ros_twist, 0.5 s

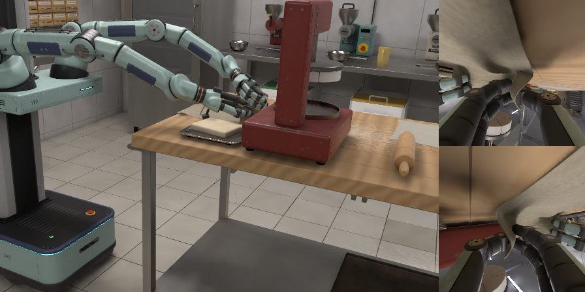R 997 79 933, 81 51 -31, -47 86 20, 0, tips 0 -6 177, 15 9 179, -15 10 179. L 997 245 933, 80 -46 -37, 42 89 -19, 0, tips 0 8 178, 15 -9 180, -15 -7 178. Camera 1608 -1515 1384, -39 86 -33, 90 43 5

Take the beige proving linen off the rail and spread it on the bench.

right_twist: {linear: {x: 0.000, y: 0.000, z: 0.000}, angular: {x: 0.00, y: 0.00, z: 0.00}}
right_gripper: {position: 0.000}
right_thumb: {thumb_x: 0.000, thumb_y: 0.000, thumb_z: 0.000}
right_index: {index_x: 0.000, index_y: 0.000, index_z: 0.000}
right_middle: {middle_x: 0.000, middle_y: 0.000, middle_z: 0.000}
left_twist: {linear: {x: 0.000, y: 0.000, z: 0.000}, angular: {x: 0.00, y: 0.00, z: 0.00}}
left_gripper: {position: 0.000}
left_thumb: {thumb_x: 0.000, thumb_y: 0.000, thumb_z: 0.000}
left_index: {index_x: 0.000, index_y: 0.000, index_z: 0.000}
left_middle: {middle_x: 0.000, middle_y: 0.000, middle_z: 0.000}
